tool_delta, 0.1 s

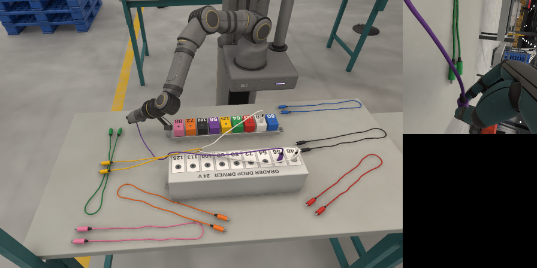R -260 686 742, -27 71 65, -93 -2 -36, 3, tips 11 29 104, 13 51 106, 5 38 53. Base. Camera 748, -1 72 69, 100 1 0

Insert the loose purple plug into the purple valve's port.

R476506452509514510498t501508498i501491497m500500500
